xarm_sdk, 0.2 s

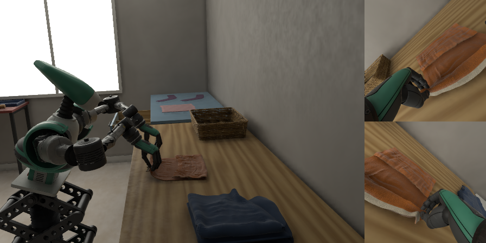R 496 -108 840, 0 -1 -100, 100 -8 0, 0, tips 17 44 122, 21 59 126, 4 57 125, -13 53 121, -27 55 109. L 500 136 842, -1 1 -100, -100 6 1, 1, tips 15 -44 121, 20 -60 125, 4 -60 125, -12 -54 122, -27 -57 109. Base. Camera 552 -1540 1393, 6 97 -24, 100 -7 -4
right.set_servo_cartesian([496.1, -107.8, 840.4, -179.9, 0.8, 85.7])
right.set_gripper_position(0)
right.move_thumb(17.2, 44.1, 122.0)
right.move_index(21.3, 59.0, 125.6)
right.move_middle(4.1, 57.3, 124.7)
right.move_ring(-12.9, 53.5, 121.3)
right.move_little(-27.4, 55.1, 108.9)
left.set_servo_cartesian([500.1, 135.7, 841.5, 179.4, 0.7, -93.5])
left.set_gripper_position(5)
left.move_thumb(15.0, -44.3, 121.1)
left.move_index(20.3, -60.0, 125.0)
left.move_middle(3.8, -59.9, 124.9)
left.move_ring(-12.5, -54.4, 121.8)
left.move_little(-27.0, -57.0, 109.4)
base.move(0.0, 0.0, 0.0)

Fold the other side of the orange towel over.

right.set_servo_cartesian([511.9, -109.0, 851.0, -179.9, 0.8, 85.7])
right.move_thumb(19.2, 69.1, 108.0)
right.move_index(20.3, 39.0, 117.6)
right.move_middle(4.1, 49.3, 120.7)
right.move_ring(-12.9, 53.6, 121.3)
right.move_little(-27.4, 54.1, 108.9)
left.set_servo_cartesian([516.5, 133.7, 852.1, 179.5, 0.6, -93.5])
left.set_gripper_position(0)
left.move_thumb(19.2, -67.5, 109.0)
left.move_index(19.8, -42.3, 118.0)
left.move_middle(4.3, -50.4, 120.8)
left.move_ring(-12.5, -54.3, 121.8)
left.move_little(-28.0, -56.0, 109.4)
base.move(-0.1, 0.0, 0.0)
